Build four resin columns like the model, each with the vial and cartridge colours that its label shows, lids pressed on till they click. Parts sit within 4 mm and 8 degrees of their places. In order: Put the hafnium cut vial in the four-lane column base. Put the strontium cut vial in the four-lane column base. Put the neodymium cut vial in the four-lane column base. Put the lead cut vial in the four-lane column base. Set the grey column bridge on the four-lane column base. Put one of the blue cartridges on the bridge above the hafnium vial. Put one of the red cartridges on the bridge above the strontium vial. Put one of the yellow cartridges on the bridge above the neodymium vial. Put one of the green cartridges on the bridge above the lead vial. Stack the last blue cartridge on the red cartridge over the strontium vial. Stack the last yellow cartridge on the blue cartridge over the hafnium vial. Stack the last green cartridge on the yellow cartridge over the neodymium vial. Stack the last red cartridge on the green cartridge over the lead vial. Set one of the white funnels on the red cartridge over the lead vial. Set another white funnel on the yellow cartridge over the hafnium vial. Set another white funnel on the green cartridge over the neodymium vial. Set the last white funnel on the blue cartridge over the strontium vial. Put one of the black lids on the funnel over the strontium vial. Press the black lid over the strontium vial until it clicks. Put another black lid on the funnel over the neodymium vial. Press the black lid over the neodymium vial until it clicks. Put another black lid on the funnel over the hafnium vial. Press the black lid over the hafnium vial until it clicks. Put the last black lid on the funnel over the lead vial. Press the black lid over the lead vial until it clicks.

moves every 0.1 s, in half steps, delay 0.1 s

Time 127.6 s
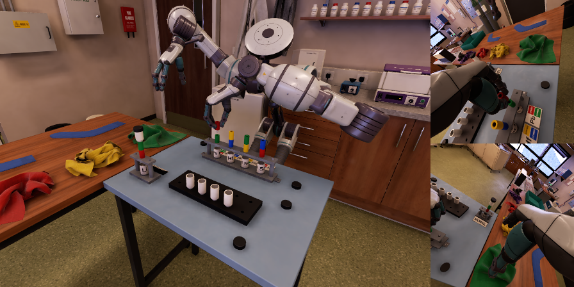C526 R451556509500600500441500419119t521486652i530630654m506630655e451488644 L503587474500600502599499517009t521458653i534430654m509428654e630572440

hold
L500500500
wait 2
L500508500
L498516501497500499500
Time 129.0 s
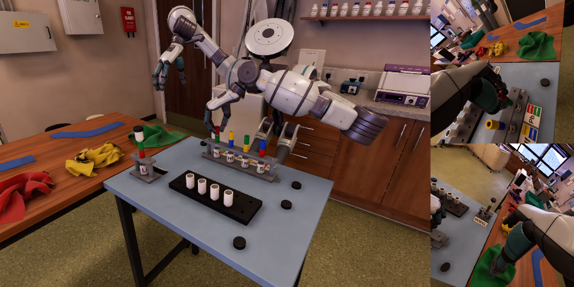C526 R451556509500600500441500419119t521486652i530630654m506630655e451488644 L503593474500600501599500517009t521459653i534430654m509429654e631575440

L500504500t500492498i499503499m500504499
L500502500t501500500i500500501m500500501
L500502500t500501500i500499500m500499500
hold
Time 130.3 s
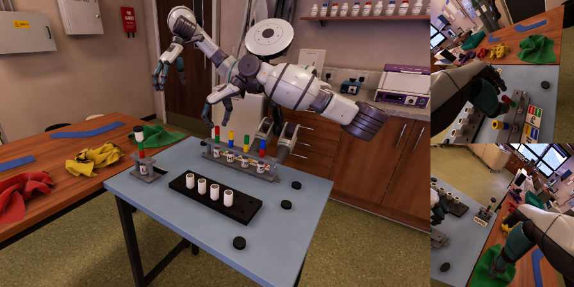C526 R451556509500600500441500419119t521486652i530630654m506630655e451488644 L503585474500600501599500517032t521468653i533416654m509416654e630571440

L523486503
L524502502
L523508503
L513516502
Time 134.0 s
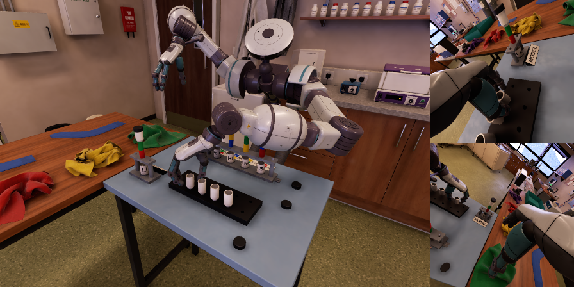C526 R451556509500600500441500419119t521486652i530630654m506630655e451488644 L479615414499600500599501517043t521474653i533410655m509410655e613585441

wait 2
L500504500t500497500i500505500m500504500
L499506498t500496500i500506500m500505500
Lt500496500i500506500m500505500
Lt500496500i500506500m500505500
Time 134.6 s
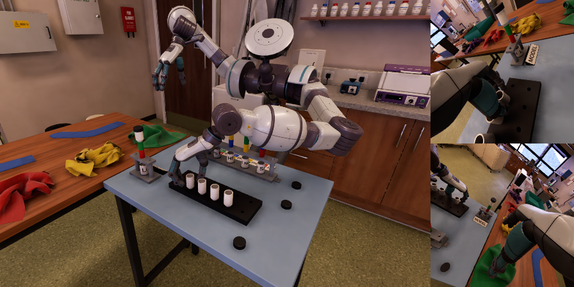C526 R451556509500600500441500419119t521486652i530630654m506630655e451488644 L479616414499600500599501517037t521472653i533414655m509413655e613586441

Lt500497500i500506500m500505500
Lt500496500i500506500m500505500
Lt500496500i500507500m500506500
Lt500496500i500507500m500506500
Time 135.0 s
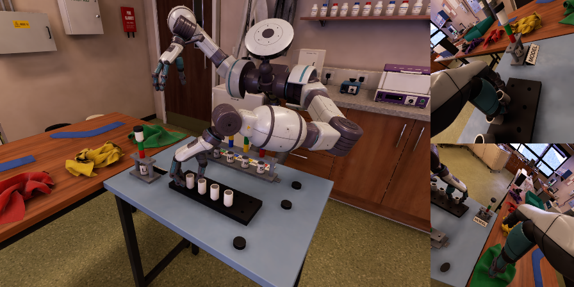C526 R451556509500600500441500419119t521486652i530630654m506630655e451488644 L479616414499600500599501517026t521467653i533422655m509419655e613586441

Lt500501500i500502499m500506500
Lm500506500
L500490500t500498499i500503499m500501499
L501476502t501489498i499506499m500502498
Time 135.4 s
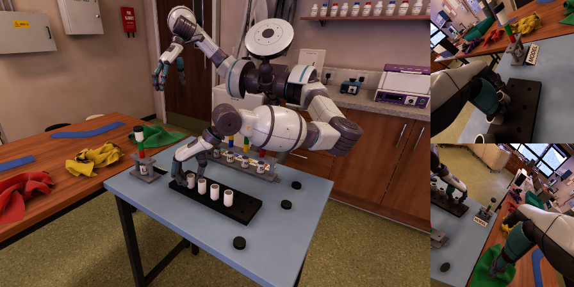C526 R451556509500600500441500419119t521486652i530630654m506630655e451488644 L479616414499600500599501517022t521468653i534425655m509426655e613586441

L501458506t501484496i499509498m499504497
L506448515t501485497m499505498e502468496
L515444538
L525444560t502486497i498509497m500506498
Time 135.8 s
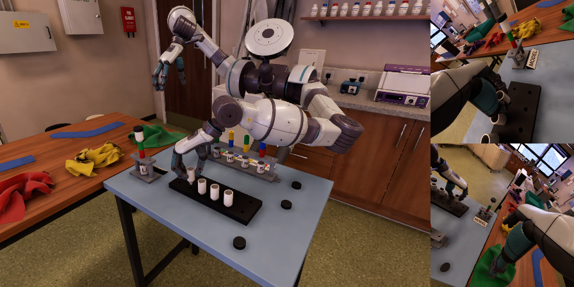C526 R451556509500600500441500419119t521486652i530630654m506630655e451488644 L480608416499600500599501517018t521465653i534427655m509426654e613582440

L529448575t502485496
L531448579502500499500t503483496i498510497m500507497
L532450581t503481495i498511496m499508497e527476498
L532452581e522474499
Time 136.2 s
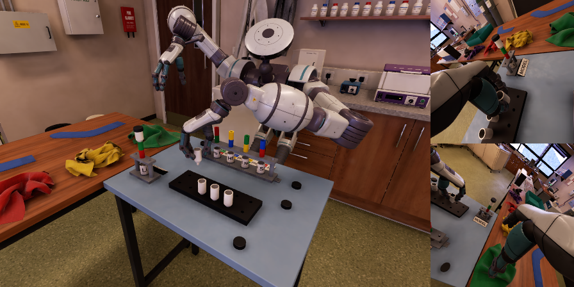C526 R451556509500600500441500419119t521486652i530630654m506630655e451488644 L486596431499600500599501517018t521465653i534427655m509426654e620578440

L532452581i498512496e522476499
L533454582e516476500
L533454582e516476500
L532458583504502500500e510474501
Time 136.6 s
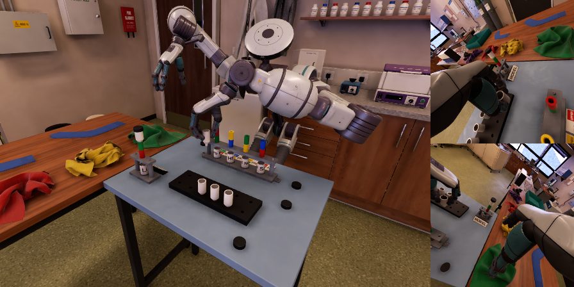C526 R451556509500600500441500419119t521486652i530630654m506630655e451488644 L493586448499600500599501517017t521465653i534427655m508426654e625572439

L531462582
L530464577
L528478565
L521488548
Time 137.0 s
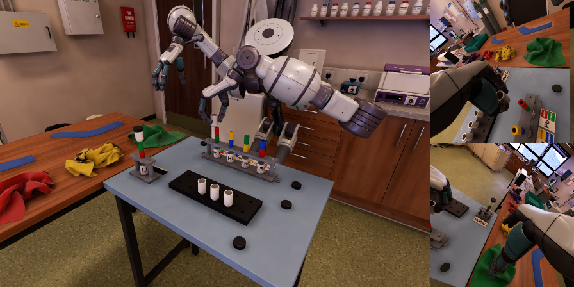C526 R451556509500600500441500419119t521486652i530630654m506630655e451488644 L500577466499600501599501516017t521465653i534427655m508426654e627568440

L511498528
L503506514
L500506504
hold
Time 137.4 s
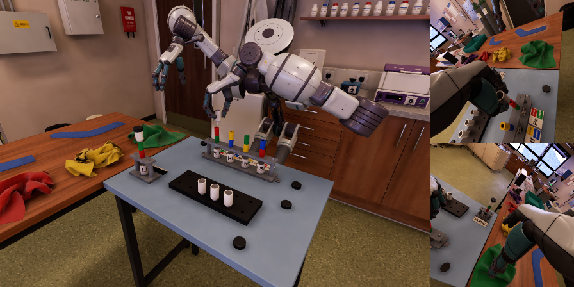C526 R451556509500600500441500419119t521486652i530630654m506630655e451488644 L503577474499600502599500516017t521465653i534427655m508426654e628567440

hold
hold
hold
L496506498504500500500
L491512496507500500500
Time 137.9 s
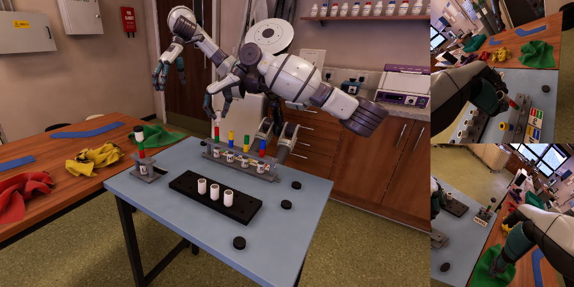C526 R451556509500600500441500419119t521486652i530630654m506630655e451488644 L503577474499600502599500516017t521465653i534427655m508426654e628567440

L494512497
L497508499
L500510500
L501518502i497512495m500507497
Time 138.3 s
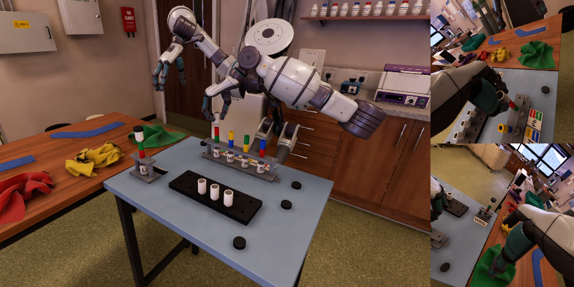C526 R451556509500600500441500419119t521486652i530630654m506630655e451488644 L501579473499600505599500516017t521465653i534427655m508426654e628569440

L503522501e512506500
L503520498
L503512498
hold
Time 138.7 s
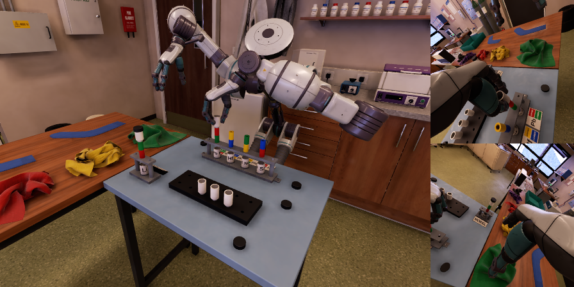C526 R451556509500600500441500419119t521486652i530630654m506630655e451488644 L502583473499600505599500516017t521465653i534427655m509426654e629570440

hold
hold
L500502500t502486496i498509497m500505498
Lt501495499i499503499m500502499
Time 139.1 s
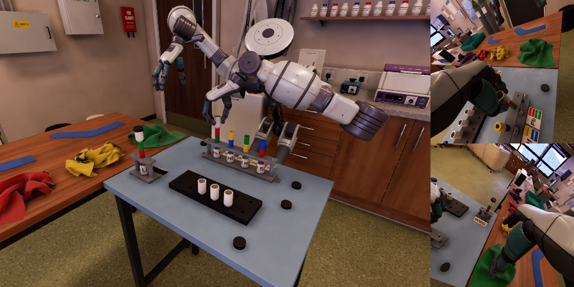C526 R451556509500600500441500419119t521486652i530630654m506630655e451488644 L502583473499600505599500516017t521465653i534427654m509426654e630570440

Lt500501500i500499500m500499500
L500500500
Li500499500m500499500
Lt500501500m500499500
Lt500503500i500497500m500497500
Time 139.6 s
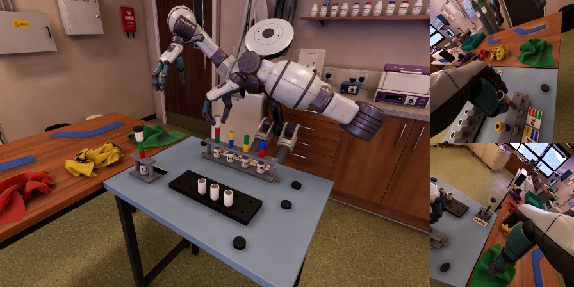C526 R451556509500600500441500419119t521486652i530630654m506630655e451488644 L502583473499600505599500516021t521467653i534425655m509425654e630570440

Lt501506500i500491500m500490500
L500490500t501508500i500487500m500487500
L499476498t501507500i500489500m500489500
L497458495t500503500
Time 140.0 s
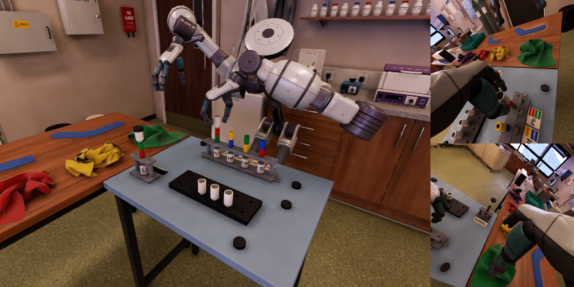C526 R451556509500600500441500419119t521486652i530630654m506630655e451488644 L502581473499600505599500516039t521474653i534414655m509413654e630570440

L497448486t500499500
L492464458
L487490429e500496500
L483514410497498499500e504506500
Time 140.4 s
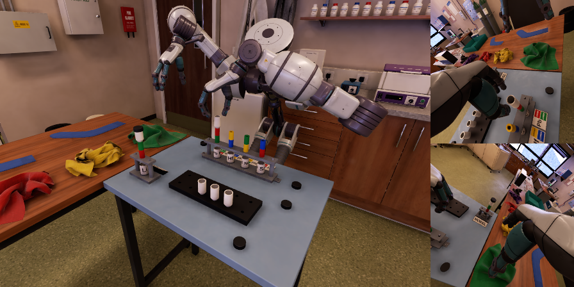C526 R451556509500600500441500419119t521486652i530630654m506630655e451488644 L501573467499600505599500516043t522474653i534411655m509410654e627567440

L484530403e500516500
L483542406e504524500
L482548409498500501500
L483552410496500500500
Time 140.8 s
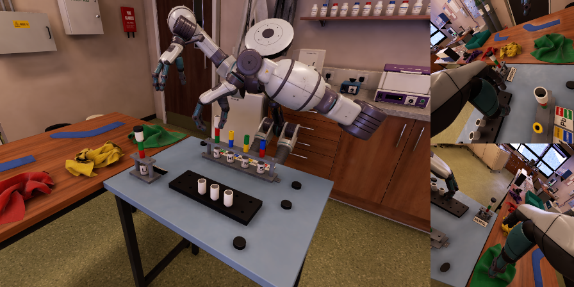C526 R451556509500600500441500419119t521486652i530630654m506630655e451488644 L497580446500600504599500517043t522474653i534411655m509410654e628569440

L484554412
L484558412496500500500
L484560415e491522501
L485562417e487522501
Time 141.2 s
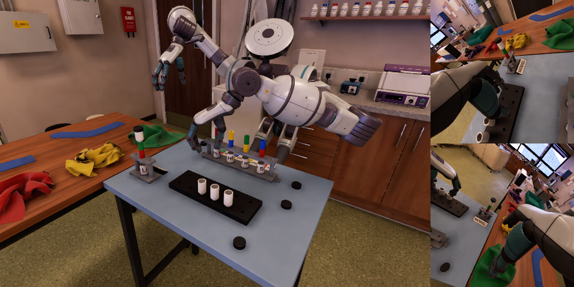C526 R451556509500600500441500419119t521486652i530630654m506630655e451488644 L494592427500600502599500517043t522474653i534411655m509410654e626576440

L485562421497500502500e485526502
L487564429e485526502
L489564440496500500500e488526502
L494560465e492526502
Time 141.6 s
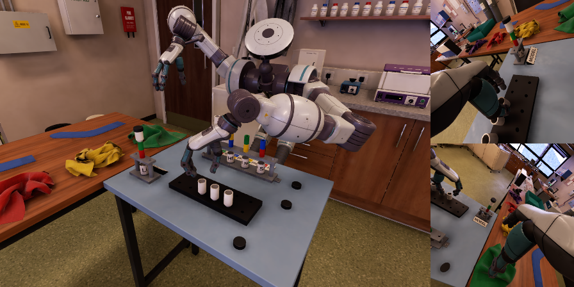C526 R451556509500600500441500419119t521486652i530630654m506630655e451488644 L491605410500600501599500517043t522474653i534411655m509410654e622581440

L496550489e501520502
L499530498
L501516502
hold
